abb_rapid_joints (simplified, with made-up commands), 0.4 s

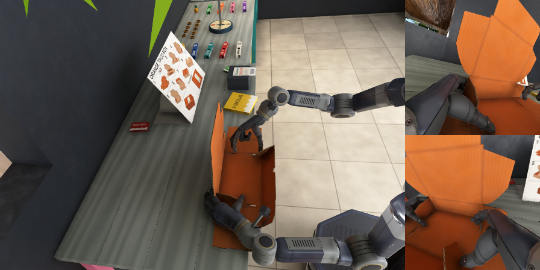R joints 20 51 -48 75 61 -63 26, 590 17 49, -18 61 -77, 96 28 0, 83, tips 13 -3 124, 24 95 125, 6 95 125, -10 40 66, -21 39 60. L joints 32 20 -7 78 78 -56 -18, 602 233 21, 40 -81 -43, -90 -26 -35, 96, tips 31 13 122, 21 -98 126, 4 -107 125, -13 -107 122, -28 -105 102. Torso joints 446. Base. Camera 354 710 874, 37 -60 -70, -90 -42 -12
T_ROB_R: MoveAbsJ [20.0,50.5,-48.2,75.0,61.1,-62.6,25.6], v10, fine, tool0;
T_ROB_R: g_MoveTo 82.5;
T_ROB_R: Set_thumb [12.6,-2.6,123.6];
T_ROB_R: Set_index [23.5,94.8,125.1];
T_ROB_R: Set_middle [6.2,94.9,125.1];
T_ROB_R: Set_ring [-10.0,40.2,66.4];
T_ROB_R: Set_little [-21.1,38.8,59.5];
T_ROB_L: MoveAbsJ [31.9,20.0,-7.3,78.1,77.8,-56.1,-18.3], v10, fine, tool0;
T_ROB_L: g_MoveTo 96.0;
T_ROB_L: Set_thumb [31.4,13.0,121.9];
T_ROB_L: Set_index [21.4,-98.4,126.0];
T_ROB_L: Set_middle [3.9,-106.5,125.3];
T_ROB_L: Set_ring [-12.5,-106.7,121.6];
T_ROB_L: Set_little [-28.0,-104.6,102.1];
Set_torso [445.8];
Set_base [0.0,0.0,0.0];

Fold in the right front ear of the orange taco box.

T_ROB_R: MoveAbsJ [18.2,51.0,-48.4,77.5,58.5,-63.0,30.5], v80, fine, tool0;
T_ROB_R: g_MoveTo 81.1;
T_ROB_R: Set_thumb [16.6,-1.2,124.6];
T_ROB_R: Set_index [23.5,95.3,125.6];
T_ROB_R: Set_middle [6.2,95.4,125.0];
T_ROB_R: Set_ring [-10.1,40.9,66.4];
T_ROB_R: Set_little [-21.5,38.8,59.6];
T_ROB_L: MoveAbsJ [31.1,19.2,-7.3,76.9,79.1,-54.7,-21.9], v30, fine, tool0;
T_ROB_L: Set_thumb [15.7,12.9,121.5];
T_ROB_L: Set_index [21.4,-94.4,127.0];
T_ROB_L: Set_middle [3.9,-106.0,125.3];
T_ROB_L: Set_ring [-12.6,-106.9,121.5];
T_ROB_L: Set_little [-28.2,-104.4,102.2];
Set_base [0.0,0.2,0.0];
